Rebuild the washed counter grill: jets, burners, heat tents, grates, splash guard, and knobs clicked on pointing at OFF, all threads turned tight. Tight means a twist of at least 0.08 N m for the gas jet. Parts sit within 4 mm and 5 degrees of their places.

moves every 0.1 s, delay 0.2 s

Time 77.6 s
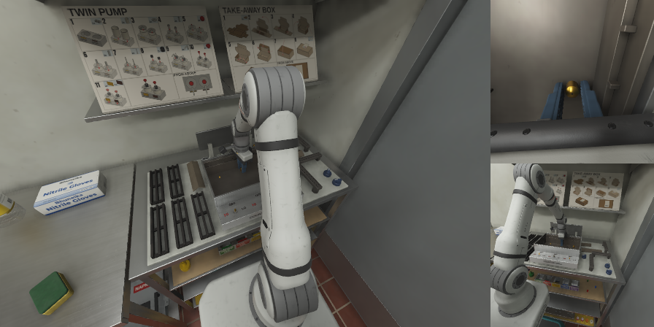C543 R497647395500600500431500572023e511530325

R500499499500435500500
R500499500500435500500
R500500500500435499500
R500500500500435499500
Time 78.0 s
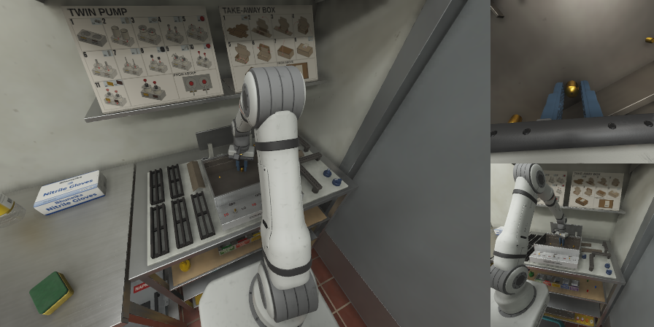C543 R497647395499600500400499502023e511530325

R500500500499435500500
R501499500499435500500
R501500500500435500500
R500500500500435500500
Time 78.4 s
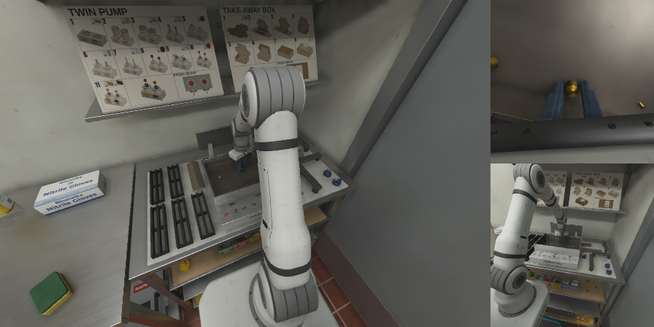C543 R497647395500600499445499417023e511530325

R500500499500435500500
R500500500500435500500
R500499500500439500477
R500499500500460500500
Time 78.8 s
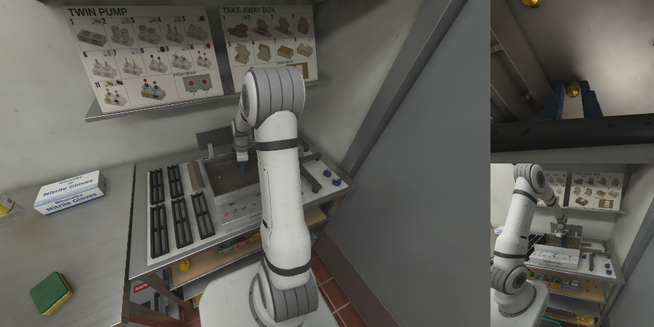C543 R497647395500600500531500405023e511530325

R500500500500483500500
R500500500
R500500500500504500500
R500500500500525500500
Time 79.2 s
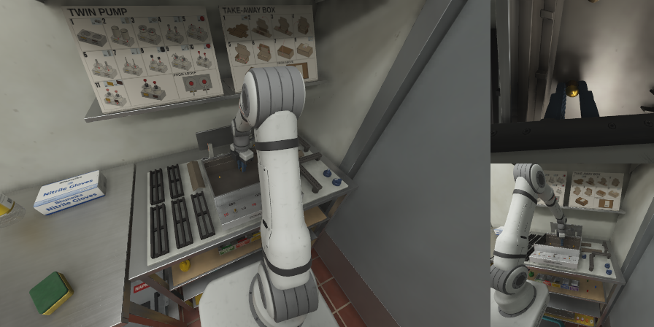C543 R497647395500600500562500422017e511530325

R500500500500548500500
R500500500501562500500
R500500500501565500500
R500500500500565500500
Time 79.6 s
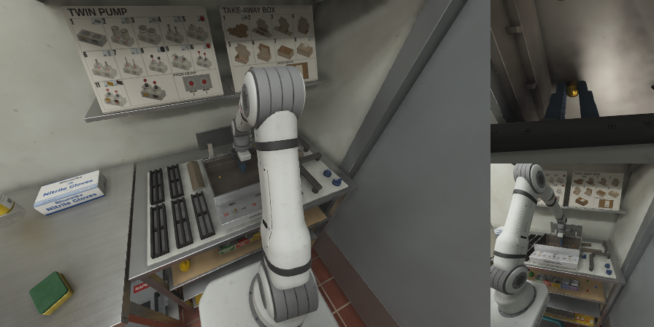C543 R497647395500600500513500401017e511530325

R500500500500565500500
R500500500500565500500
R500500500500565500500
R500500500501565500500
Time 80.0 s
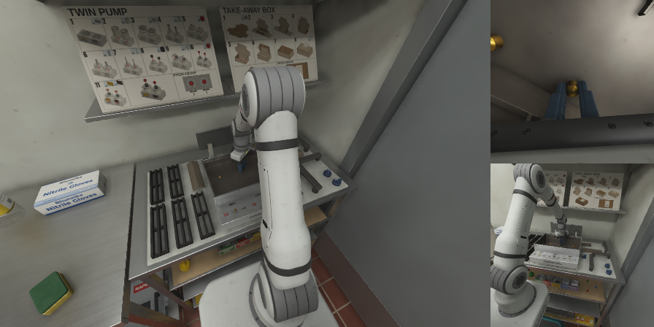C543 R497647395500600500431500428017e511530325

R500500500501565500500
R500500500500565500500
R500500500500565500500
R500500500500565500500
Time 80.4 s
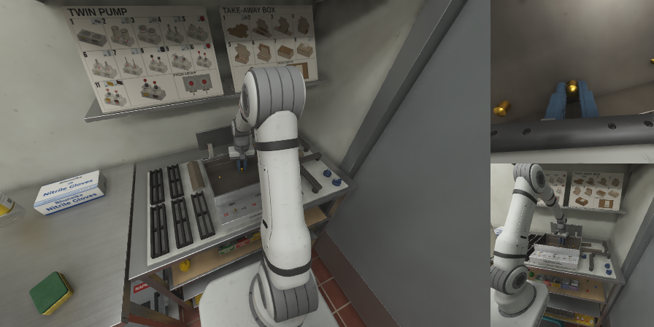C543 R497647395500600500400500509017e511530325

R500500500500565500500
R500500500500565500500
R500500500500565500500
R500500500500565500500
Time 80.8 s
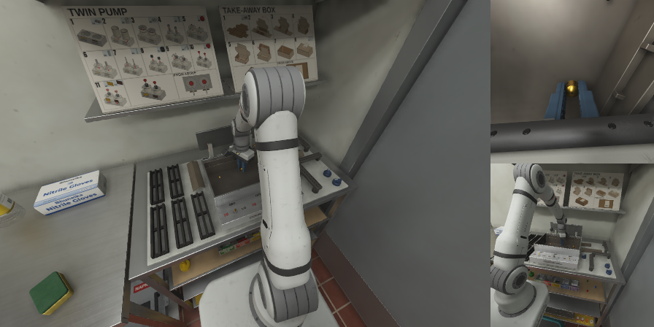C543 R497647395500600500444500583017e511530325

R500500500500565500500
R500500500500565500500
R500500500500565500500
R500500500500565500500
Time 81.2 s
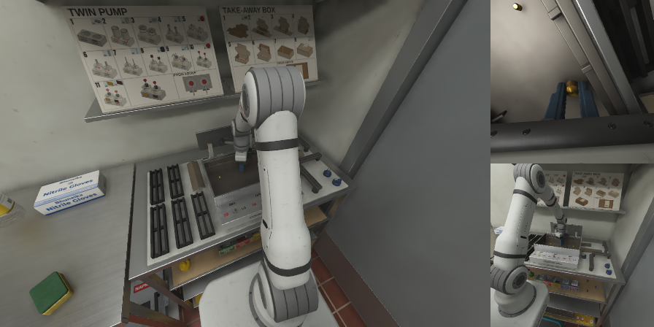C543 R497647395500600500530500595017e511530325

R500500500500561500500
R500500500500540500500
R500500500500517500500
hold
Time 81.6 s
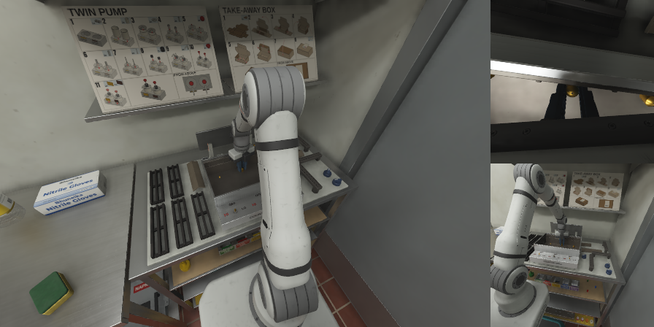C543 R497647395500600500588501547017e511530325

hold
R500500500500500500510
R500500500500500500506
hold
hold
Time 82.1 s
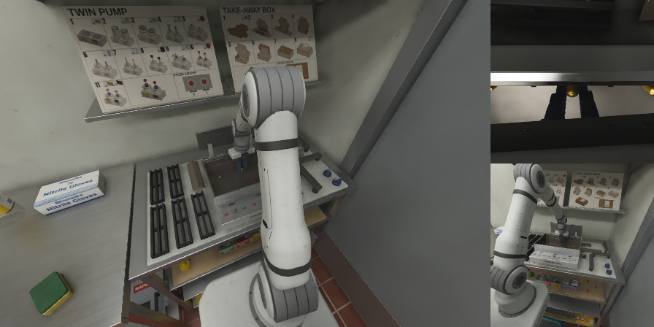C543 R497647395500600500590501544020e511530325

R500500500500496500500
R500500500500475500500
R500500500500452500500
R500499500500439500500
